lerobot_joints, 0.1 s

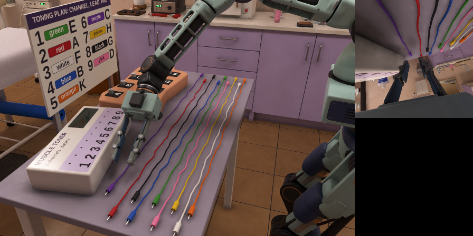R joints -4 70 28 76 48 41 59, 548 440 67, -11 82 -57, -99 -12 1, 34. Torso joints 387. Base. Camera 133 965 549, 38 -78 -49, -90 -44 -1
{"j1.pos": -4.3, "j2.pos": 69.6, "j3.pos": 27.8, "j4.pos": 75.8, "j5.pos": 47.9, "j6.pos": 40.9, "j7.pos": 58.6, "grip.pos": 25, "t1.pos": 387.2, "forward.pos": 0.0, "left.pos": 0.0, "turn_left.pos": 0.0}

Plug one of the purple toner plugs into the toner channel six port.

{"j1.pos": -4.7, "j2.pos": 70.1, "j3.pos": 27.8, "j4.pos": 75.3, "j5.pos": 48.1, "j6.pos": 40.4, "j7.pos": 58.7, "grip.pos": 25, "t1.pos": 387.1, "forward.pos": -0.1, "left.pos": 0.1, "turn_left.pos": 0.0}
